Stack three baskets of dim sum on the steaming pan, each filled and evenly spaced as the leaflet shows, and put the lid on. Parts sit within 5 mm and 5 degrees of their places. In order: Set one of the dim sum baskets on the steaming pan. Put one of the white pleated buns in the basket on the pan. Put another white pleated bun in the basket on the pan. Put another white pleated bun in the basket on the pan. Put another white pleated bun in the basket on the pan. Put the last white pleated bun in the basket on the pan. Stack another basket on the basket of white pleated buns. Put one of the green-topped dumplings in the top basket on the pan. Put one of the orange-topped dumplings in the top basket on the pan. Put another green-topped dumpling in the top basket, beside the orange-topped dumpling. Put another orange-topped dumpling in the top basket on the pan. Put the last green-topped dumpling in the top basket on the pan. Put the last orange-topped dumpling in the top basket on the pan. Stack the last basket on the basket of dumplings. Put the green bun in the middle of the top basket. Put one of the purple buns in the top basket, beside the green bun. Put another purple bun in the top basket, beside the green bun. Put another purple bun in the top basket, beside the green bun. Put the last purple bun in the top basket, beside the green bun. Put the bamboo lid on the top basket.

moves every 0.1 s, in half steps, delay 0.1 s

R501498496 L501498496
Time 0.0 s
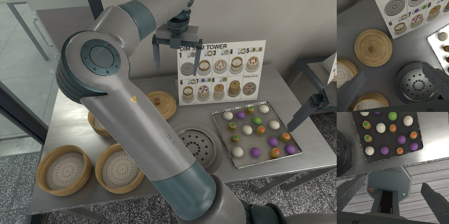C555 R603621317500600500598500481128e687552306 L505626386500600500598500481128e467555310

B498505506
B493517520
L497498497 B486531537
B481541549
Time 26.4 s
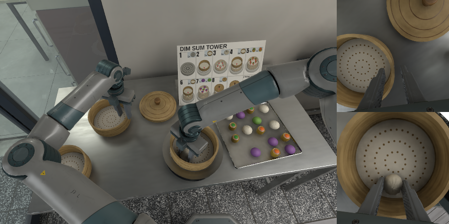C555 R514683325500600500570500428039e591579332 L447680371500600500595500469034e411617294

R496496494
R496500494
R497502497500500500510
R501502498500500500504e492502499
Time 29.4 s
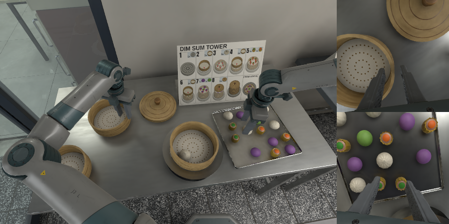C555 R582681358500600499483499401057e650571330 L447680371500600500595500469034e411616294

R554536526503512499500
hold
hold
R503498499
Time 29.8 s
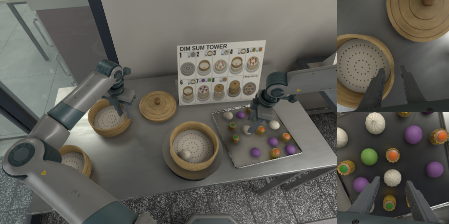C555 R590687362500600500476500403057e658579330 L448680372500600500595500469034e411616294

R503498499500500500500
hold
hold
R501520498
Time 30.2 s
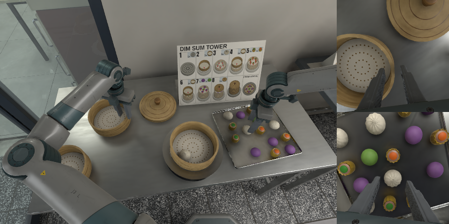C555 R590687362500600500476500403057e658579330 L447680371500600500595500469034e411616294

R501540498e502542518
R501554498e506562524
R503554499500500500497
R503544499500500500496
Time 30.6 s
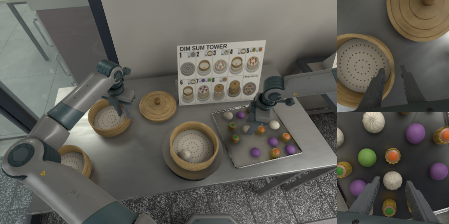C555 R590692362500600500476500403057e659583332 L447680371500600500595500469034e411616294

R501532498502500501497
R501518498
R501508498
R501502498500500500500
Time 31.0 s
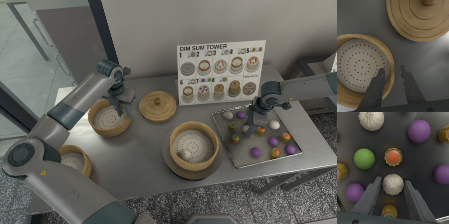C555 R590699362500600500476500403051e659589334 L447680371500600500595500469034e411616294

R501500496500500500497
hold
R503500499500500500497
R503498499
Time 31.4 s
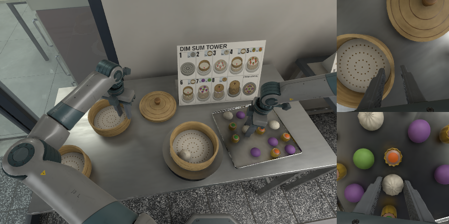C555 R590699362500600500476500403045e659589334 L447680371500600500595500469034e411616294

R503498499500500500497
hold
hold
hold
R501470498500500500497
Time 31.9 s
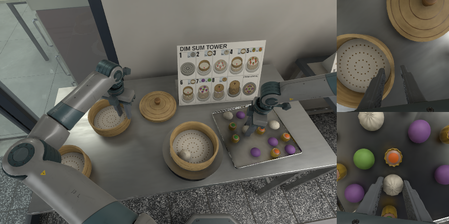C555 R590699362500600500476500403043e659589334 L447680371500600500595500469034e411616294

R499440497500502500496
R484408487500508500508
R465394473500516500500
R442392457500526500508e462428483
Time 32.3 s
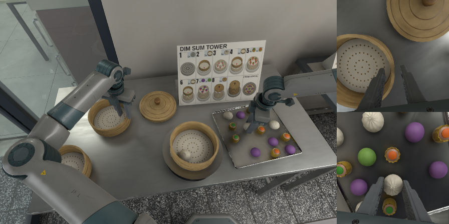C555 R589690362500600500474500403041e660585333 L448680372500600500595500469034e411616294

R424398448500536500500e444424484
R413408442500542500500e429426485
R407416437499546502500e423430482
R404426434499546502500e417434482
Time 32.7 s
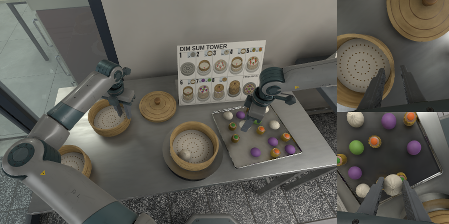C555 R577673354501600501455501411040e652573330 L447680371500600500595500469034e411616294

R401434430499546502500e410438482
R397448429499546502508e400444482
R394464426500548500500
R388480423500548500500
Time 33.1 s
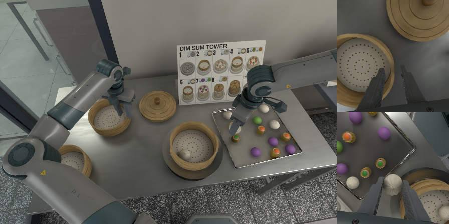C555 R562664344500600500436500423040e638561326 L447680371500600500595500469034e411616294

R385494422499546502500
R385508422499544502500
R388516423499540502500
R402520431499532502500
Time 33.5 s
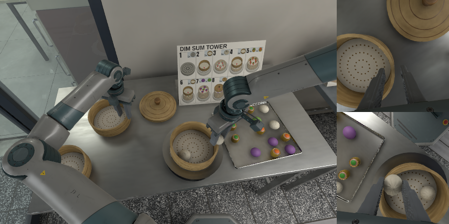C555 R541663330501600500416501445039e618555322 L447680371500600500595500469034e411616294

R421516445499522502500
R450510463
hold
hold
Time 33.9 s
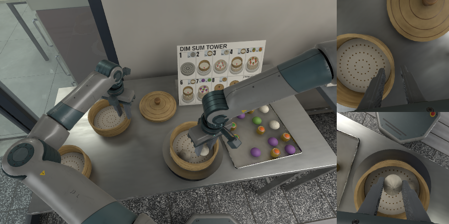C555 R529665322500600500410500456039e602554319 L447680371500600500595500469034e412616294

hold
hold
hold
R501526498
R501554498e472522510
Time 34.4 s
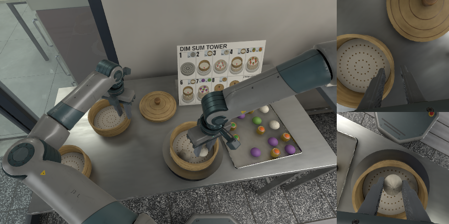C555 R528666322500600500410500456039e602554319 L448680372500600500595500469034e412616294

R503580499
R503584499
R503570497
R503550497502500501510
